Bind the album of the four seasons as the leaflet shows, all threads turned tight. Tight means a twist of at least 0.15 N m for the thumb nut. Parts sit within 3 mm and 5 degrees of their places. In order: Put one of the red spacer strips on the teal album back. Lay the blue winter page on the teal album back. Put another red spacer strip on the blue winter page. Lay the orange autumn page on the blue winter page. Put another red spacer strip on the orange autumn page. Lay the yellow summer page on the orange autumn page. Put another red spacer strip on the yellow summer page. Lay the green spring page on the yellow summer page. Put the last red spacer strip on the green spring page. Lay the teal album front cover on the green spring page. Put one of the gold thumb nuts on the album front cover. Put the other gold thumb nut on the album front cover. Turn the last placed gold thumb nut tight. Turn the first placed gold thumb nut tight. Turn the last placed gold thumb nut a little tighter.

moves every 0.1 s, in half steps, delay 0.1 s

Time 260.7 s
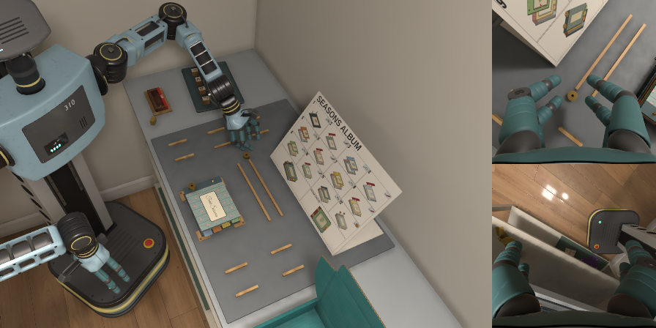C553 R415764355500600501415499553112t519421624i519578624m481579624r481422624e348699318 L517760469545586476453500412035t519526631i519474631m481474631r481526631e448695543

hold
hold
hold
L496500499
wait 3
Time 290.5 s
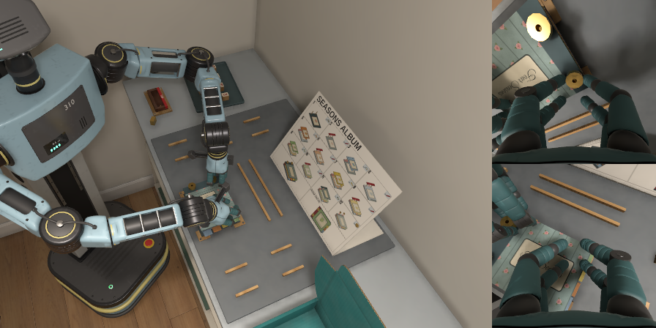C553 R500767406539577551579500439017t519484631i519517631m481516631r481484631e406713357 L491769436500600500511500599022t519519631i519481631m481480631r481518631e472713510

L497498493500540500500t500488495i500517493m500516494r500483493
Rr500492502 L494498487500576500500m500513495
L491498482500610500500t500488496i500518493m500509497r500491497
L485498481500632500500t500489497i500516494m500504499r500496499
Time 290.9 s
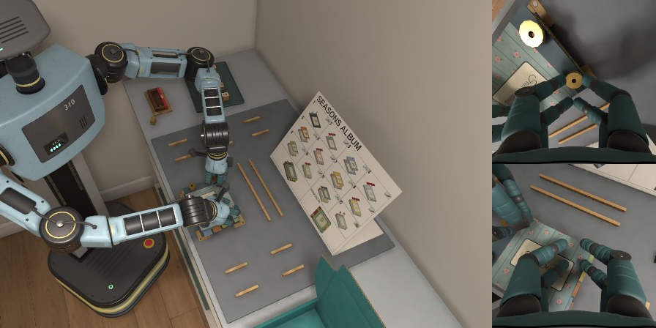C553 R500767406539577551579500439017t519484631i519517631m481517631r481484632e406713357 L491769436500600500532500595018t519517630i519483630m481492626r481506626e472713509

L481498484500642500500t499490497i500514495m500502500r500498500
L478498487500646500500t499492497i500511496m500499500r500501500
L477498491500646500500t499494498i500508497m500497501r500503501
Rr500493502 L476498495500646500500t500495499i500506499m500495502r500505502e504488499
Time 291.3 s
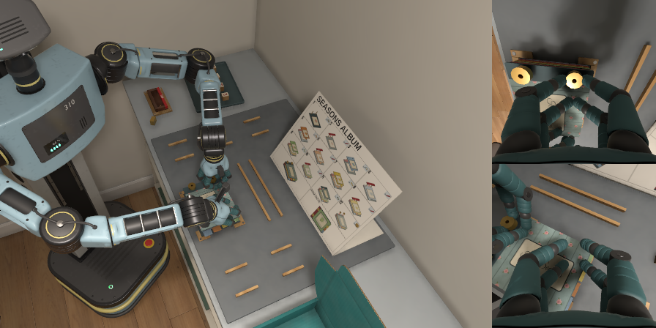C553 R500767406539577551579500439017t519484631i519517631m481516631r481484631e406713357 L488769433500600500591500541018t519517631i519483630m481492627r481506627e473713508

L475498501500646500500t500496499i500504499m500494502r500506502
L476498507500646500500r500505502
L477498512500646500500t500497499m500496501
L482500517500646498500r500502501
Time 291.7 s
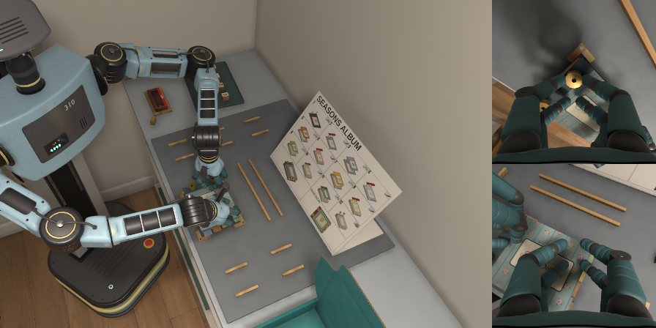C553 R500767406539577551579500439017t519484631i519517631m481516631r481484631e406713357 L485769433500600500590500456019t519518631i519482631m481487629r481511629e473711508

L486500520500646498500t500496499i500506498m500500501r500500501
L492498521500646500500t500495499i500507498m500502500r500498500
Rm500501500 L496498522502646500500t500494498i500508497m500503499r500497499
Rm500501500 L502498523502648500500t500495498i500507498m500502499r500498499
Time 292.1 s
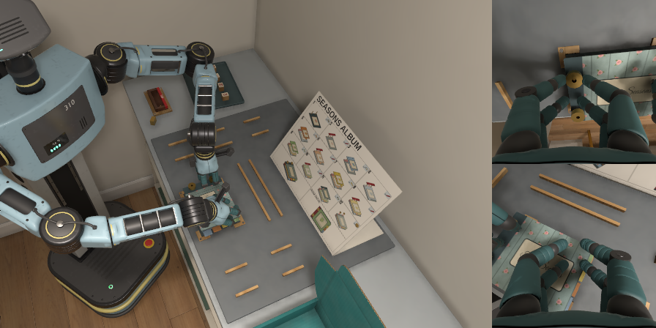C553 R500767406539577551579500439017t519484631i519517631m481516631r481484631e406713357 L482769436500600500523499403019t519518631i519482631m481486630r481512630e472709512

Rm500500501 L506500522500648498500t500496499i500505499m500499500r500501500e495486517
Rm500500501 L510498520500646500500t500497499i500504499m500497501r500503501e497482516
L515498517500646500500t500498500i500503499r500504501
L518498512500646500500m500497501
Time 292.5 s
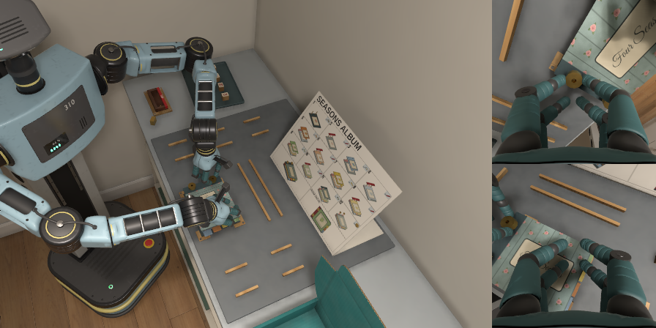C553 R500767406539577551579500439017t519484631i519517631m481516631r481483631e406713357 L483769440500600500439500421019t519518631i519482631m481486629r481511629e471707515

Rm500501500 L521498508500646500500
Rm500501500r500494503 L522500504500646498500
L523500498500648498500r500501500
L522500492500648498500i500503499m500499500
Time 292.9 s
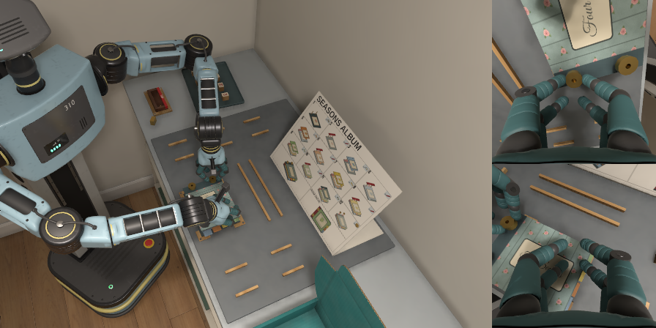C553 R500767406539577551579500439017t519484631i519517631m481516631r481483631e406713357 L486769442500600500400500497020t519518631i519482631m481484630r481514630e471706516

L519498487500648500500i500502499r500501500
Rm500499500 L515498487502632500500i500503499
Rr500493502 L511498488500606500500i500504499e507496483
L506500491500570500500t500497499i500506499m500502500r500498500e507490487
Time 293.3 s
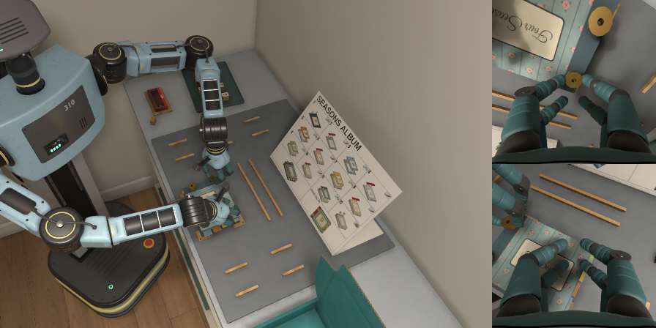C553 R500767406539577551579500439017t519484631i519517631m481517631r481484631e406713357 L490769440500600500434500575020t519518631i519481631m481483630r481515630e472706514

L503500495500536500500i500506498m500503499e504496493
Lt500495498i500507498r500497499
Rr500494502 Lt499496499i500505499m500501500r500499500
Lt499497499i500504499m500499500
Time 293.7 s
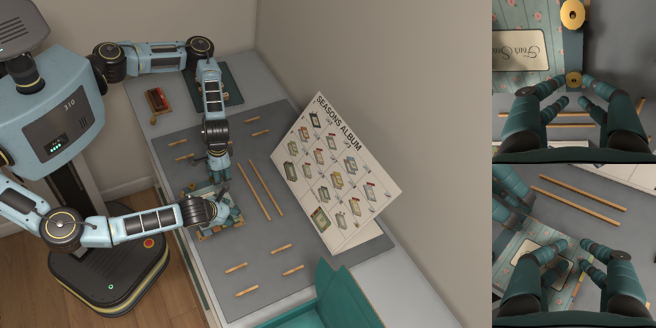C553 R500767406539577551579500439017t519484631i519517631m481516631r481484631e406713357 L491769439500600500460500592019t519518631i519482631m481485630r481513630e473705512

Li500503499r500501500
Lt500498499m500498500r500502500
Lt500498500i500502500
Lt500499500i500501500m500500501r500500501
Lt500501500i500499500m500499500r500500501
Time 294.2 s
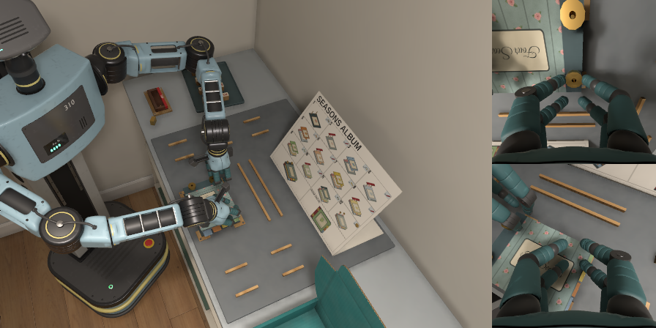C553 R500767406539577551579500439017t519484631i519517631m481516631r481484631e406713357 L491769439500600500460500592021t519518632i519481631m481483630r481514630e473705512

Lt500503500i500497500m500498500r500502500
Lt500505500i500495500m500495500r500505500
L498500500t500506500i500494500m500494501r500508500
Li500496500m500495501r500508501
Lm500496501
hold
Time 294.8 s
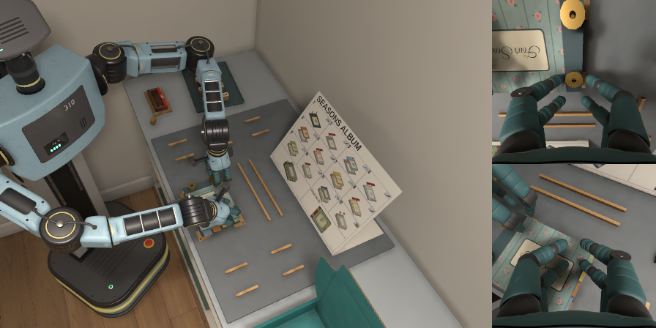C553 R500767406539577551579500439017t519484631i519517631m481516631r481484631e406713357 L491769439500600500460500592032t519524632i519476631m481478631r481521631e473705512

Lm500498500r500502500
L498498500500496500500t500499500
L497498504500474500500
L495500507500444500500
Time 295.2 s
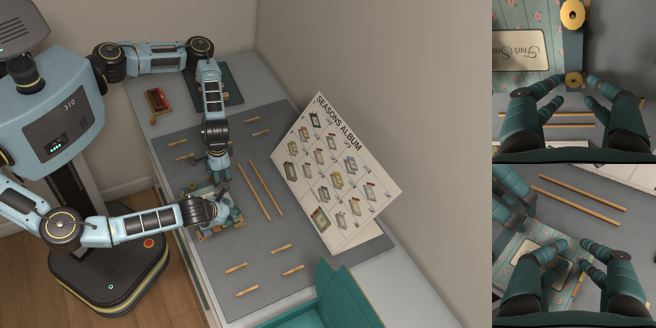C553 R500767406539577551579500439017t519484631i519517631m481516631r481484631e406713357 L491769439500600500458500591033t519525631i519475631m481476631r481524631e472705513

L489500512500406500500
L483500513500378500500
Rm500500499 L479500512500362500500
L478500508500356500500
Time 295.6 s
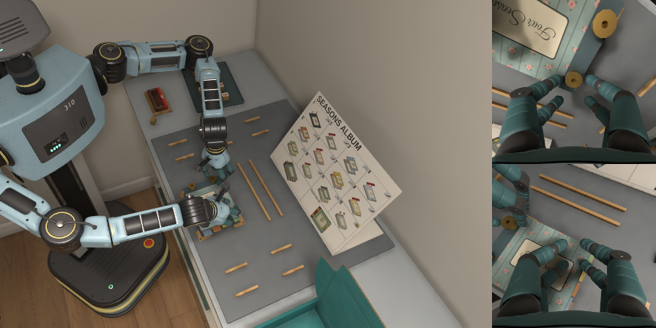C553 R500767406539577551579500439017t519484631i519517631m481516631r481484631e406713357 L489769441500600500416500554033t519524631i519475631m481476631r481524631e472706515

L477500502500354500500e496502507
Rr500494502 L476500497500352500500
Rm500500501 L477500491500352500500
L478500487500354500500
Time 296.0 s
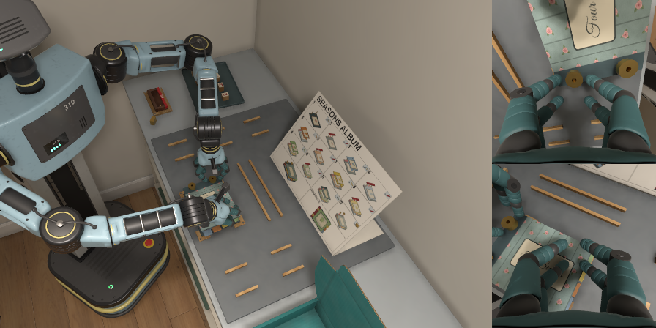C553 R500767406539577551579500439017t519484631i519517631m481516630r481484631e406713357 L485769442500600500405500469033t519524631i519475631m481476631r481524631e471706516

L481500484500354500500
L485500481500354500500e507504485
L490500478500354500500
L494498476500354500500
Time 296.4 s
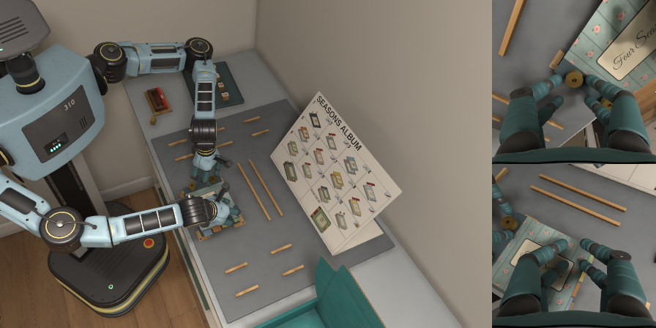C553 R500767406539577551579500439017t519484631i519517631m481516631r481484631e406713357 L482769439500600500463500407033t519524631i519475631m481476631r481524631e471708514

L500498478500352500500
L505500476498352500500
Rm500501500 L511500478498354500500
L514500482500354500500
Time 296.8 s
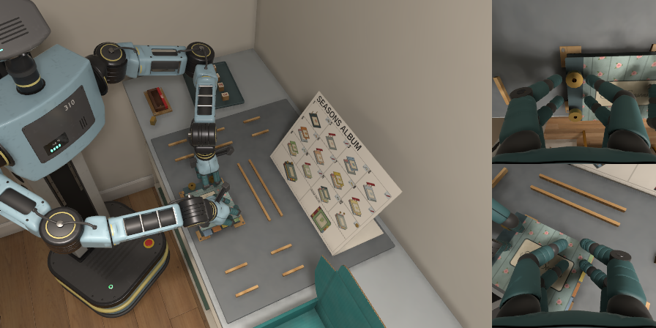C553 R500767406539577551579500439017t519484631i519517631m481516631r481484631e406713357 L483769435500600500549500413033t519524631i519475631m481476631r481524631e472709511

L517500487500354500500
L520500490500354500500
L522500494500354500500e502504490
L522498500500354500500e501502494
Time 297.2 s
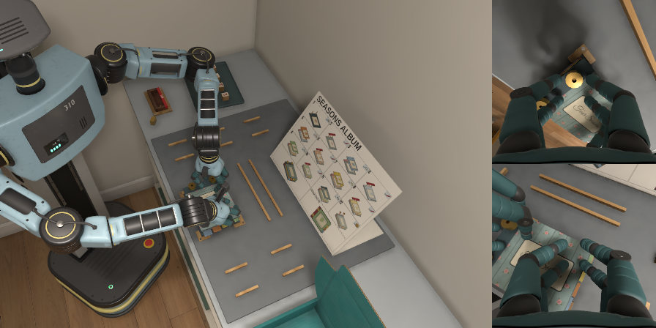C553 R500767406539577551579500439017t519484631i519517631m481516631r481484631e406713357 L486769433500600500599500483033t519524631i519475631m481476631r481524631e473712508

L521498506500354500500
L518500510500354500500
Rm500501501 L516500513500354500500
L513500517500358500500
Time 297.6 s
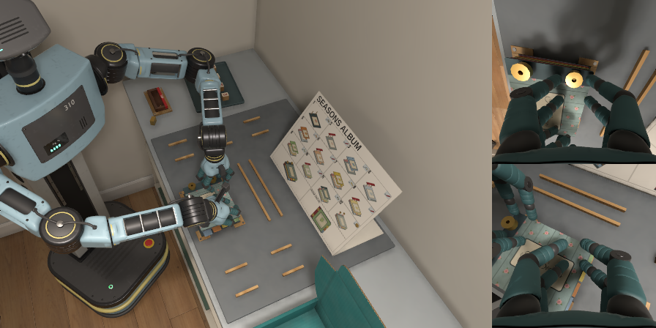C553 R500767406539577551579500439017t519484631i519517631m481516631r481484631e406713357 L490769434500600500576500565033t519524631i519475631m481476631r481524631e473712508

L509498516500380500500
L506500513500410500500
L500500508500448500500
hold
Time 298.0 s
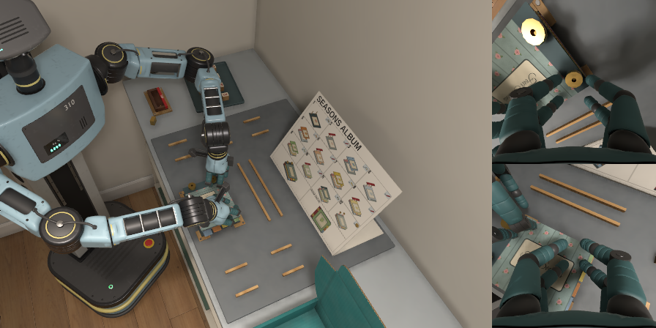C553 R500767406539577551579500439017t519484631i519517631m481516631r481484631e406713357 L491769436500600500517500599033t519524631i519475631m481476631r481524631e472713510

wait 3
Rm500502501
L500500498
hold
hold
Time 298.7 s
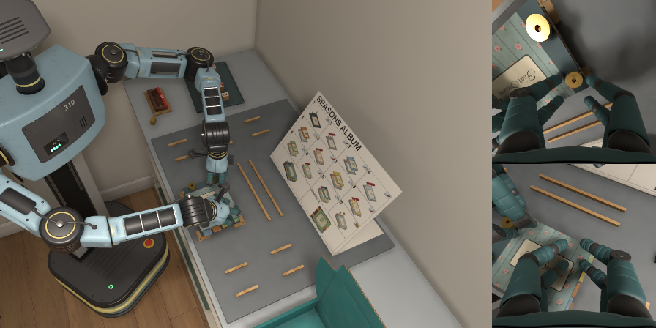C553 R500767406539577551579500439017t519484631i519517631m481516631r481484631e406713357 L491769437500600500512500599033t519524631i519475631m481476631r481524631e471714510

hold
L500502500t500494500i500506500m500505500r500495500
hold
Lt500494499
L498500498500504500500t500499499i500502499
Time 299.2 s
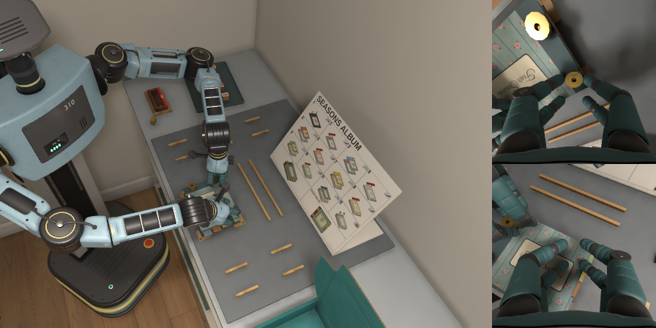C553 R500767406539577551579500439017t519484631i519517631m481516631r481484631e406713357 L492769437500600500512500599024t519519631i519479631m481479631r481521631e471714510

L497500493500526500500t500495498i500507497m500506498r500494498
L496500489500556498500t500490497i500515495m500513496r500487496
Rm500503501 L493500484500594498500t500486495i500520492m500519493r500481493e507492487
Rm500503501 L489500482500622500500m500515494r500485494e507492487
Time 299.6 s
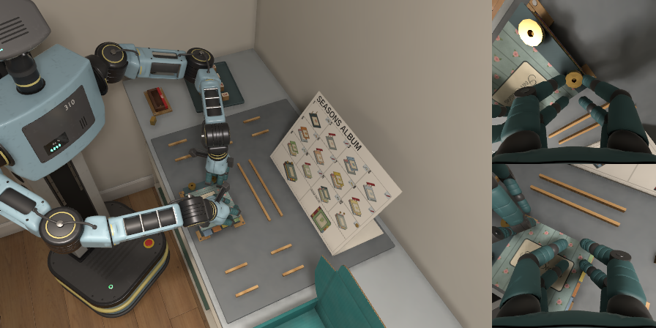C553 R500767406539577551579500439017t519484631i519517631m481516631r481484631e406713357 L491770436500600500532500595018t519517630i519483630m481487629r481513629e472714509

Rm500503501 L485498483500638500500t500488496i500517494m500508497r500492497e507492487
Rm500503501 L480498486500644500500t500491497i500513496m500501500r500499500e506492489
Rm500503501 L478498489500646500500t500493498i500510497m500498501r500502501
Rm500503500 L476500495502646500500t500495499i500508498m500495502r500505502
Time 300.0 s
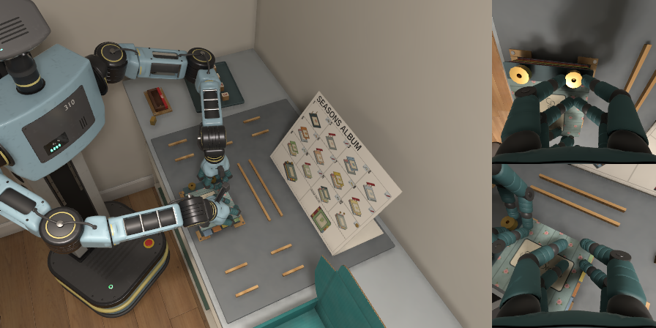C553 R500767406539577551579500439017t519484631i519517631m481516631r481484631e406713357 L489770433500600500591500542018t519517630i519482631m481493627r481507627e473712508

L476500499500646500500t500496499i500506498m500494502r500506502
L476500506500646500500t500497499i500505498m500493502r500507502
L478500510500646500500i500504499m500494502r500506502
L481500515500648498500t500498499i500503499
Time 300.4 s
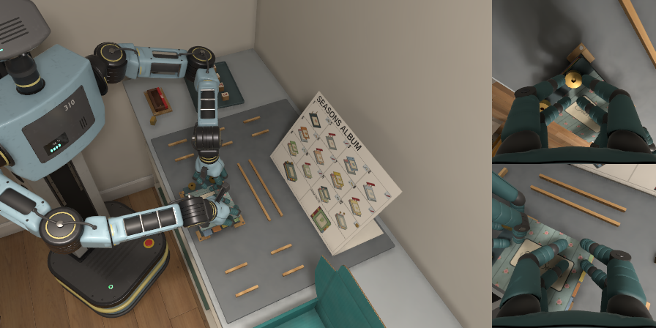C553 R500767406539577551579500439017t519484631i519517631m481517631r481484631e406713357 L485770433500600500590500456019t519517631i519482631m481487629r481513629e473711508

L484500517500648498500t500496499i500507498m500501500r500499500
L490498520500646500500t500493498i500510497m500505498r500495498
Rm500500501 L496498522502646500500t500492497i500512496m500507497r500493497
L500500522502646500500t500493498m500505498r500495498e496482518
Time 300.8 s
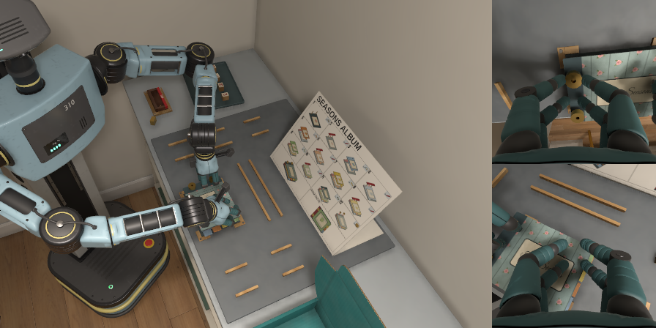C553 R500767406539577551579500439017t519484631i519517631m481517631r481484631e406713357 L482770436500600500522500403019t519517631i519482631m481487629r481512629e472710511

Rr500495503 L504500523500646500500t500494498i500509497m500501500r500499500
L508498520500646500500t500495499i500508498m500498501r500502501
L515498517500646500500t500496499i500507498m500496501r500504501
Rm500499500 L518498514500648500500t500496499i500505498m500496501r500504501
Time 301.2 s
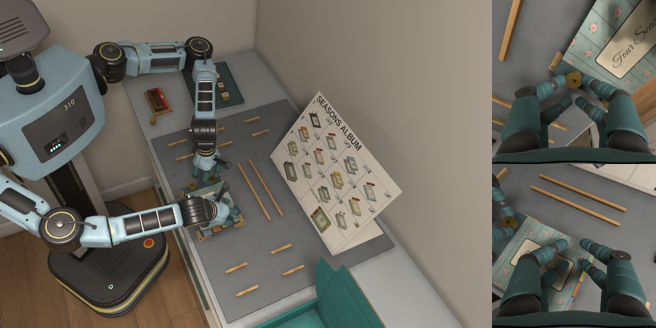C553 R500767406539577551579500439017t519484631i519517631m481517632r481484632e406713357 L483770440500600500439500421019t519517631i519482631m481490628r481510628e471707515

Rr500494502 L520500510500648500500t499497500i500504499m500495502r500505502
L523500507500646498500
L524500501500646498500t500496499i500506499m500499501r500501501
Rm500498500 L523500496500646498500t500496498i500504499m500499500r500501500
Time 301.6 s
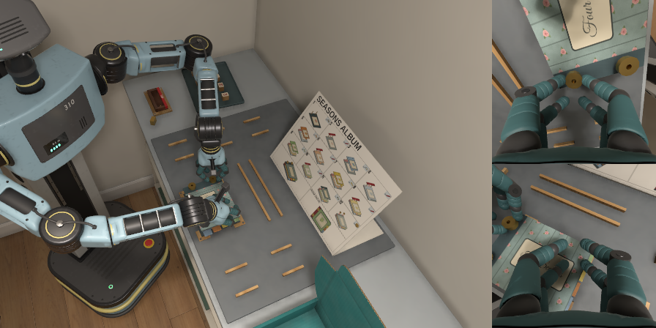C553 R500767406539577551579500439017t519484631i519517631m481517632r481484632e406713357 L487770442500600500400500497020t518518632i519482631m481485630r481515630e471706516

L520500490500648500500t500497498i500503499m500499500r500501500e510490482
Rm500498499 L519500485502642500500t500497499i500502499m500498500r500502500e510492482
L513498484500620500500m500499500r500501500
Rm500498499r500494501 L509498487500590498500t500493498i500507498m500504499r500496499
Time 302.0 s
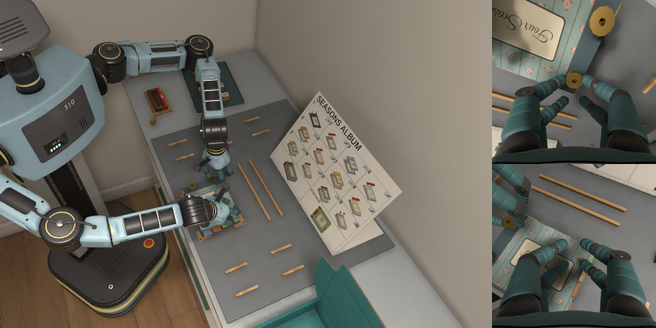C553 R500767406539577551579500439017t519484631i519517631m481516631r481484632e406713357 L490770440500600500434500575020t519518631i519482631m481484630r481516630e472705514

Rm500499500 L504500493500552498500t500491497i500510497m500508498r500492498
Rm500501500
L500498498500506500500i500509497m500504498r500496498
Lt500494498i501506498m500498500r500502500
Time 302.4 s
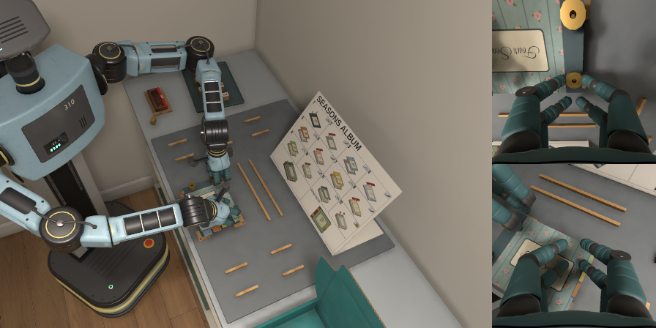C553 R500767406539577551579500439017t519484631i519517631m481515631r481484631e406713357 L491770439500600500460500592018t519517631i519483631m481490629r481510629e473705512

Lt499496499i501504499m500495501r500505501
Lt500497499i500503499m500496501r500504501
Lt500499500i500501500m500501500r500499500
Rm500502501 Lt500501500i500499500
Lt500503500i500497500m500500499r500500499
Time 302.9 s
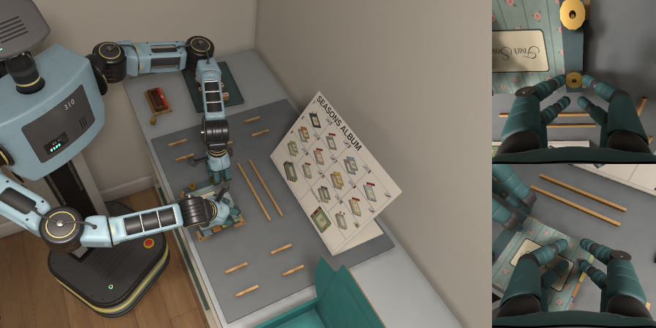C553 R500767406539577551579500439017t519484631i519517631m481515630r481484631e406713357 L491769439500600500460500592020t519518631i519482631m481487629r481513629e473705512

Rr500494503 Lt500505500i500495500m500497500r500503500
Lt500506500i500494500m500490502r500510502
Lt500504500i500496500m500490502r500510502
R496510499 Lm500491502r500509502
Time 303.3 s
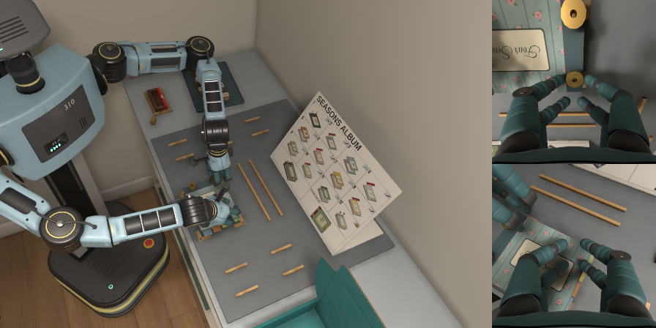C553 R500767406539577551579500439017t519484631i519517631m481515631r481484631e406713357 L491769439500600500460500592029t519523631i519478631m481486629r481514629e473705512

Rm500502501 Lm500494501r500506501
Lr500504501
Rm500502501 L498500500500496500500
L497500504500474500500
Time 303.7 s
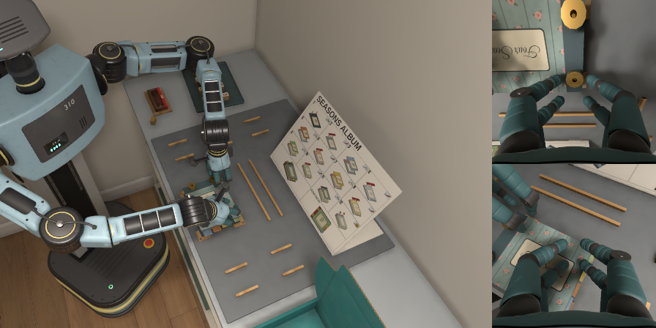C553 R500767406539577551579500439017t519484631i519517631m481516631r481484631e406713357 L491769439500600500460500592033t519525631i519476631m481477631r481523631e473705512

Rr500493502 L495500507500446500500
L490500510500410500500
L485500513500382500500
L480500510500366500500
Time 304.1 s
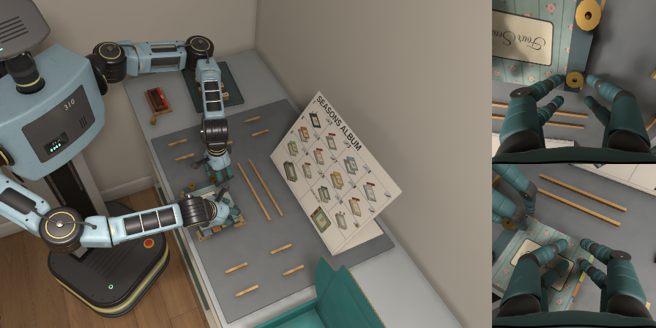C553 R500767406539577551579500439017t519484631i519517631m481516631r481484631e406713357 L491769440500600500437500577033t519525631i519476631m481476631r481524631e472705513

L478500508500360500500
L477500504500360500500
L478500500500360500500e499500504
Rm500503501 L477500493500360500500
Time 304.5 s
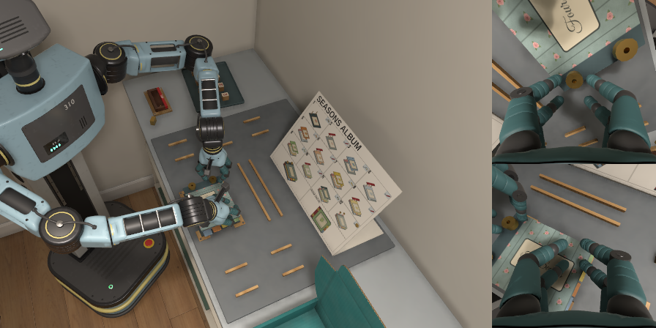C553 R500767406539577551579500439017t519484631i519517631m481516631r481484631e406713357 L487770442501600500400501506033t519525631i519476631m481476631r481524631e471706516

L478500489498358500500
L481498484498358500500
L485498483498358500500
L490500480500358502500
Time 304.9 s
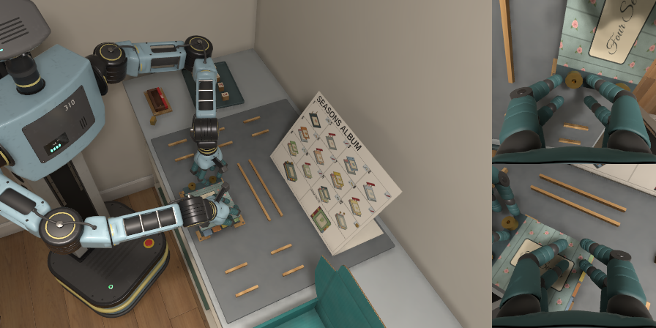C553 R500767406539577551579500439017t519484631i519517631m481516631r481484631e406713357 L483770440501600500430500429033t519525631i519476631m481476631r481524631e471707515

L492500478500360502500
L496500477500360500500e509504477
Rr500493502 L503500476500360500500e509504477
L508500479500358500500
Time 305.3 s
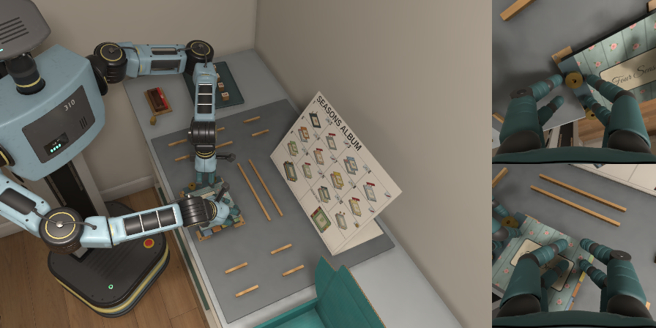C553 R500767406539577551579500439017t519484631i519517631m481516631r481484631e406713357 L482770437500600500507500400033t519525631i519476631m481476631r481524631e472709512

L512500482500362500500
L511498486500384500500
L508500489500414500500
L503500495500450500500
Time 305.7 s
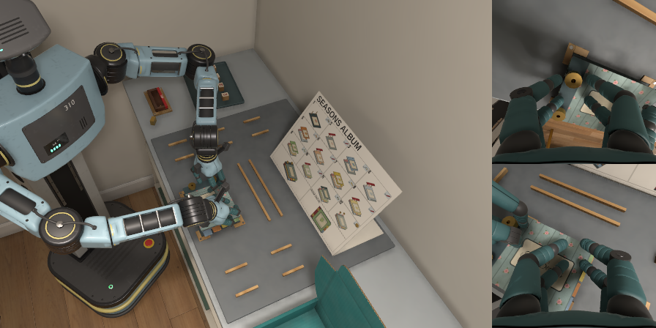C553 R500767406539577551579500439017t519484631i519517631m481516631r481484631e406713357 L484769433500600500578500437033t519525631i519476631m481476631r481524631e473710509

hold
hold
Rm500504501r500492503
Rr500492503
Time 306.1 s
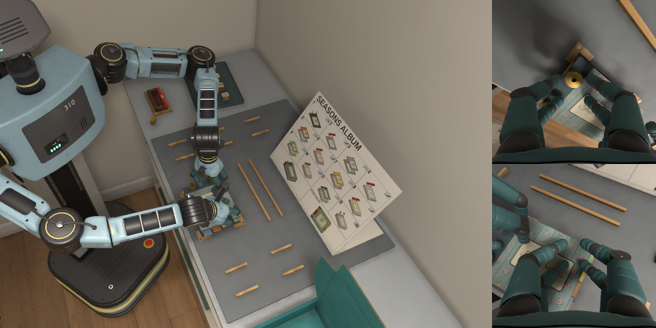C553 R500767406539577551579500439017t519484631i519517631m481516631r481484631e406713357 L485770433500600500590500455033t519525631i519476631m481476631r481524631e473711508

Rr500492503 Lt500495500i500505500m500504501r500495500
Rr500492502
Rm500503500 Lt500494500i500505500m500504500r500495500
Lt500498500i500502500r500499500
Lt500495498i500507498m500508498r500493498
Rm500502501 Lt499491496i500514495m500514495r500486495
